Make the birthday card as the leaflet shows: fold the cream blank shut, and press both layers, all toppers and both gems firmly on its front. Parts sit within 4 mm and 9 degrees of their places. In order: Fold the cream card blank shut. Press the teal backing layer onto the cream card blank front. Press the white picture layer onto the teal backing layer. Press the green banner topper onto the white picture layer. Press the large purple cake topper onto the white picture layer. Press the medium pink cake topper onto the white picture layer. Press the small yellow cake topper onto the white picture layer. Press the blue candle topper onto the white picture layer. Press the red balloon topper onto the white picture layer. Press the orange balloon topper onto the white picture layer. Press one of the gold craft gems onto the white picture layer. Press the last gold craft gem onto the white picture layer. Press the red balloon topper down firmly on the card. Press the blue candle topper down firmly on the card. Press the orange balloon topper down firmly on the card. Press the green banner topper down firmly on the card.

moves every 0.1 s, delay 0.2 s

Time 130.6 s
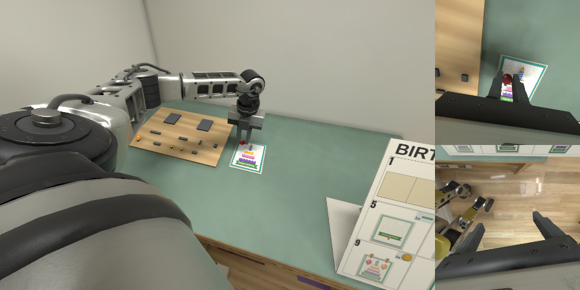C543 R597576220500600500600500494100e602516148 L523615366499600499596501471019e457550340 E549544

hold
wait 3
L499502500
L499503500
L499505500
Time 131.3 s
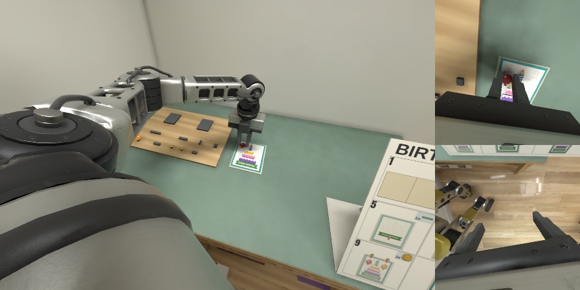C543 R597576220500600500600500494100e602516148 L523616366500600500596500471019e457551340 E549544

L500505500501500500510
L500503500501500500504
hold
L500500500
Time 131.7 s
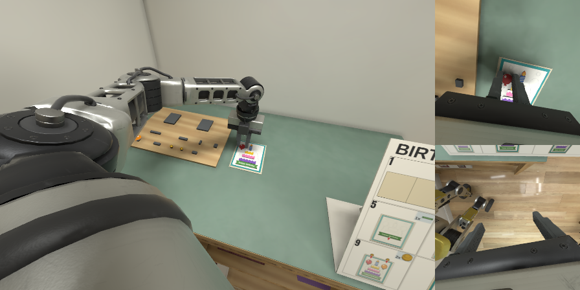C543 R597576220500600500600500494100e602516148 L522618366500600500596501471023e456551339 E549544

hold
L500496500
L501492499499500499492
L503492496495500497500
L505495492492500496500
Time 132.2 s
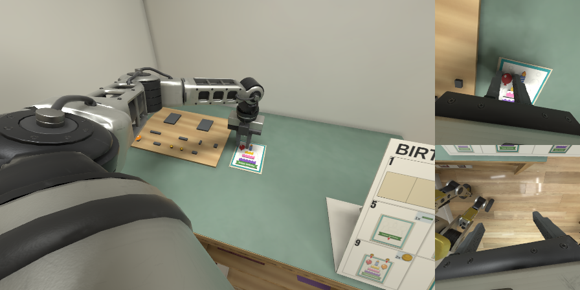C543 R597576220500600500600500494100e602516148 L522617366500600500596500471015e456551339 E549544

L506498489490499495500
L506499490491499495500
L504502494494500497500
L502505497
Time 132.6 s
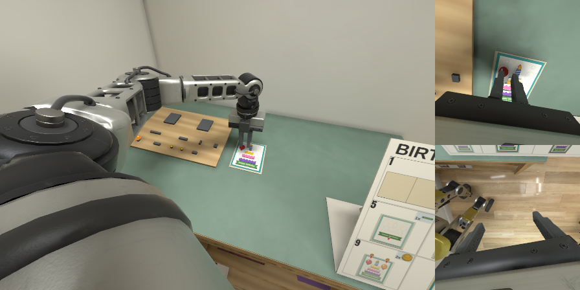C543 R597576220500600500600500494100e602516148 L524615363506599489596491472015e456551339 E549544

L501505499499500500500
L500503500
L500502500
hold
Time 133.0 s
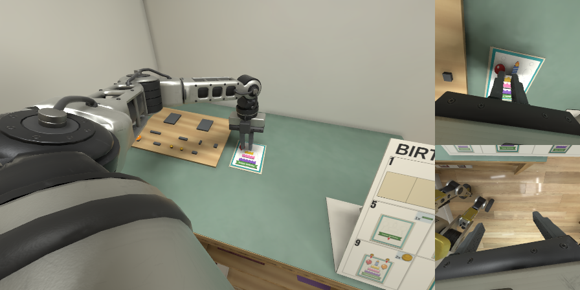C543 R597576220500600500600500494100e602516148 L525616362508599485595488472015e456552339 E549544

L500501500
L500501500
L500502500
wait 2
L500502500
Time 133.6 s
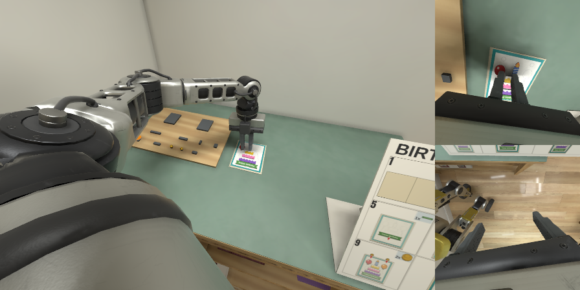C543 R597576220500600500600500494100e602516148 L525617362508599485595488472015e457552339 E549544

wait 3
L500501500
L500500500
L500499500
L500498500
L500493500
L498489500500500500519
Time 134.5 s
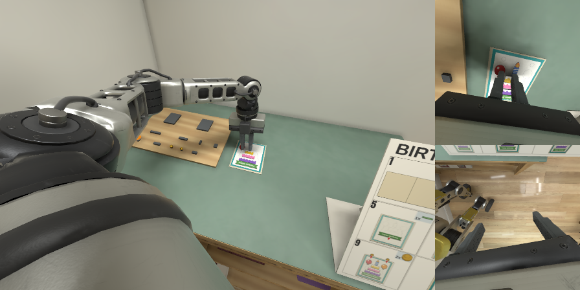C543 R597576220500600500600500494100e602516148 L525617362508599485595488472015e457552339 E549544

L486489502
L471492505501501500500
L458492507502501500500
L450491508502501500500
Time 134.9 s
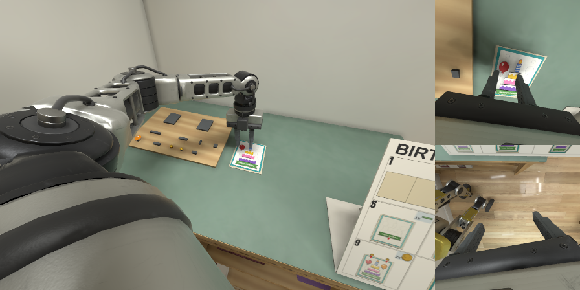C543 R597576220500600500600500494100e602516148 L519613362508599486595489472034e451549339 E549544

L445491508502501501500
L444492508501501501500
L445494508502502501500
L445496507
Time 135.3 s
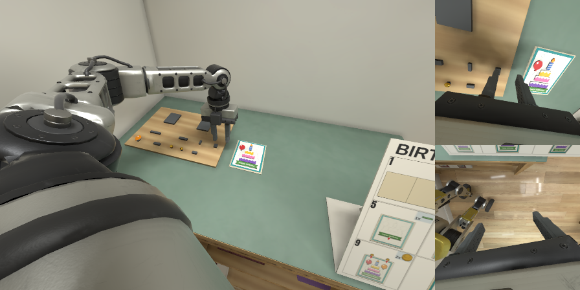C543 R597576220500600500600500494100e602516148 L494609366507599489595490470034e433542334 E549544

L444498507502501501500
L444499507503500502500
L444501507503500502500
L444503506503500502500
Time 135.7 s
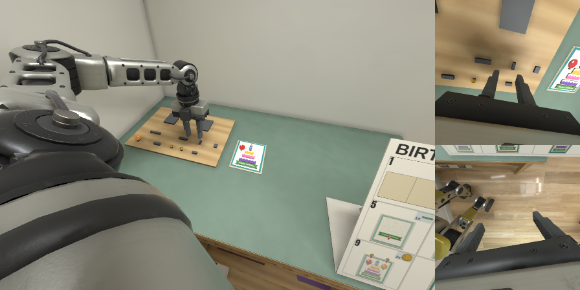C543 R597576220500600500600500494100e602516148 L470608369505600493595493468034e419533326 E549544

L444503507503500502500e481483481
L444502507502499502500
L444500509502499502500
L445500509503499502500
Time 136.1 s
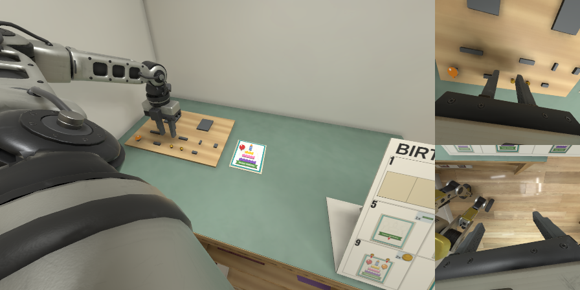C543 R597575220500600500600500494100e602516148 L449608371503600496595496468034e411524318 E549544

L451500508503499501500
L459502507502499501500
L474507504
L488512502
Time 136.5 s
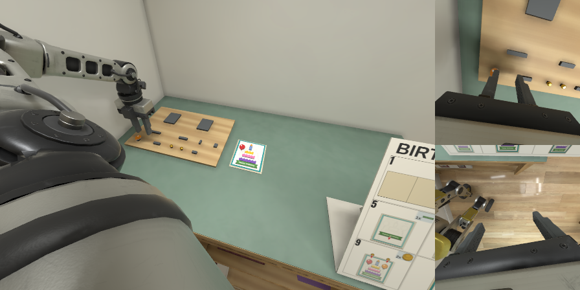C543 R597575220500600500600500494100e602516148 L428609375501600500595499470034e408520314 E549544

L497510501
hold
hold
hold
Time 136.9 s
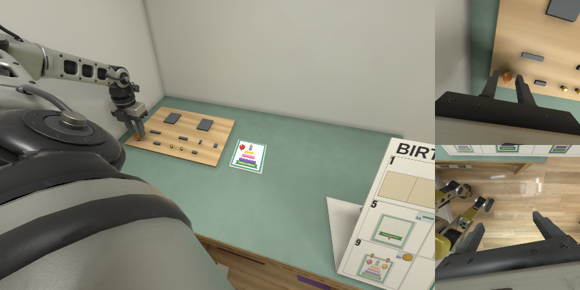C543 R597575220500600500600500494100e602516148 L425612375500600500595500470034e408521315 E549544

L500504499
L500508498500499500500
L501507499
L501503500
hold
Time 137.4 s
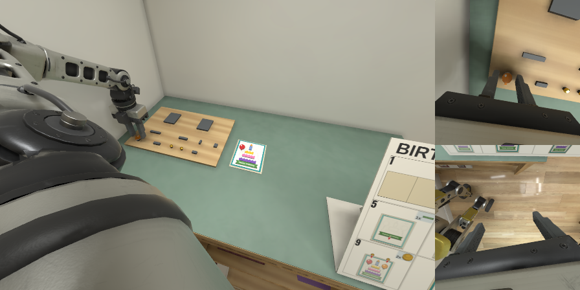C543 R597575220500600500600500494100e602516148 L425614375500600500596500471034e409522315 E549544

L500500500500500500479
hold
hold
L500500500
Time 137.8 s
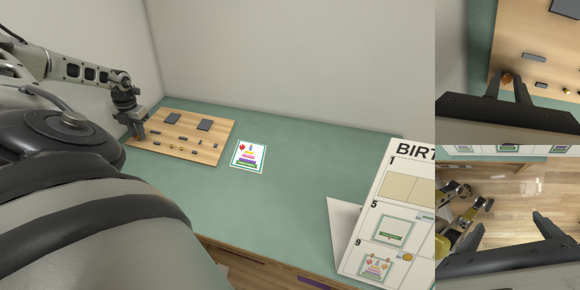C543 R597575220500600500600500494100e602516148 L425615375500600500596500471020e409522315 E549544

L500499500
L500493500500500500492
L502486500
L511483498
L523484497e498500498
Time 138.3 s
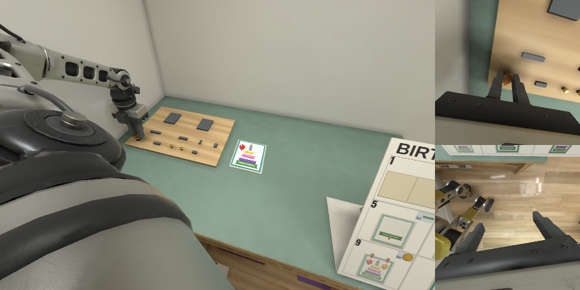C543 R597575220500600500600500494100e602516148 L425612375500600500596500471020e408521314 E549544

L536491496
L546498495
L551501493
L552501493
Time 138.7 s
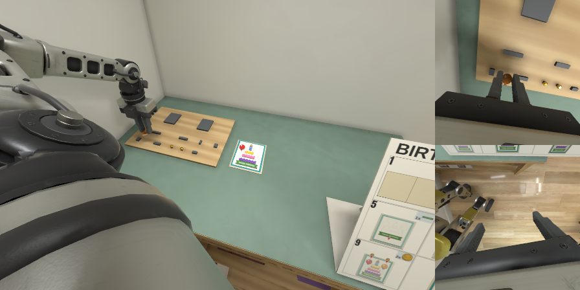C543 R597575220500600500600500494100e602516148 L439608373500600500596500471020e409522315 E549544

L552501493500500500500
L553501494
L553501494
L553501494
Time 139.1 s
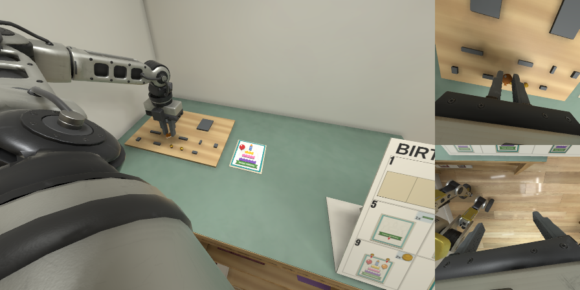C543 R597575220500600500600500494100e602516148 L462608370500600500596500471020e414528322 E549544

L552501494
L552501494
L552501493
L552501493
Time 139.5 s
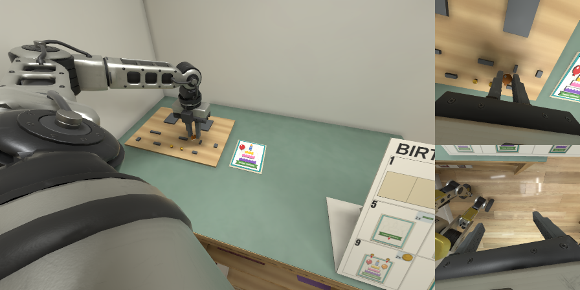C543 R597575220500600500600500494100e602516148 L487608368500600500596500471020e425538330 E549544

L552500494e539517516
L553501494
L553501494
L552501493
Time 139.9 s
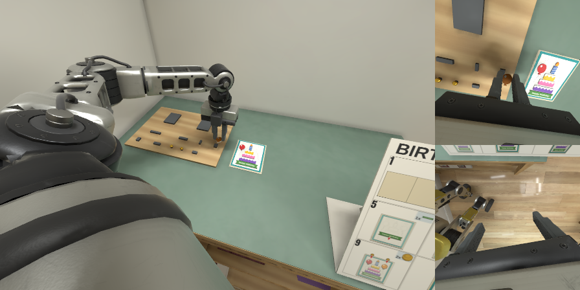C543 R597575220500600500600500494100e602516148 L507609365500600500596500471020e441546337 E549544

L552500494
L550502494
L541508495
L529514496
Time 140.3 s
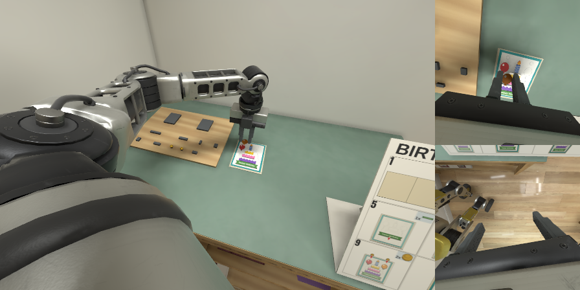C543 R597575220500600500600500494100e602516148 L529609363500600500596500471020e461551340 E549544

L515516498
L505514499
L500509501
hold
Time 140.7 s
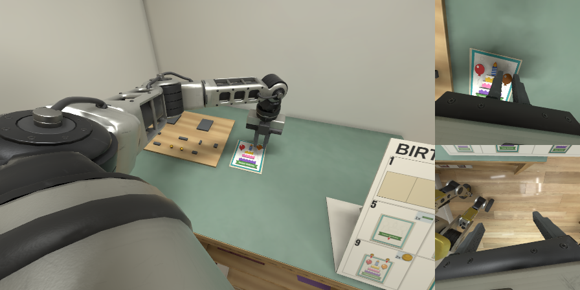C543 R597575220500600500600500494100e602516148 L537615362500600500596500471020e469554339 E549544

hold
hold
L500501499
L500503499
L500505499
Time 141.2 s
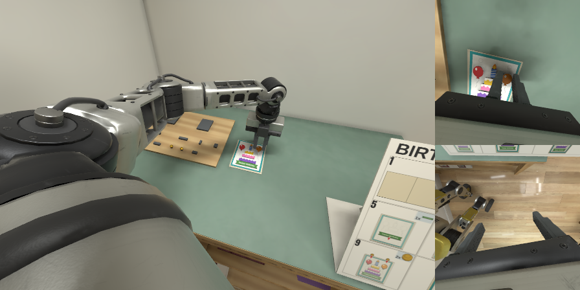C543 R597575220500600500600500494100e602516148 L537616362500600500596500471020e469555339 E549544

L500505500500500500510
L500503500500500500504
L500500500
L500495500
